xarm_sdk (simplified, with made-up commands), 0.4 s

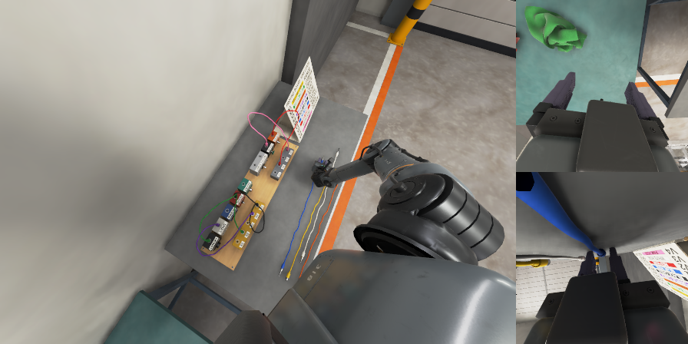R 237 -634 18, 27 -78 -57, 95 32 0, 28. L 166 627 222, 0 0 -100, 0 -100 0, 94. Base. Head -45 68. Camera 200 -40 976, 26 -26 -93, -71 -71 0
right.set_servo_cartesian([237.0, -634.1, 18.3, 180.0, 55.2, 108.8])
right.set_gripper_position(253)
left.set_servo_cartesian([166.4, 626.6, 222.3, -180.0, 0.0, 0.0])
left.set_gripper_position(850)
base.move(0.0, 0.0, 0.0)
head.move(-45.0, 68.4)

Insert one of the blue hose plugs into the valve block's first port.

right.set_servo_cartesian([237.7, -634.8, 16.3, 179.9, 55.2, 108.8])
right.set_gripper_position(23)
left.set_servo_cartesian([166.4, 626.7, 222.6, -180.0, 0.0, 0.0])
base.move(-0.1, 0.0, 0.0)
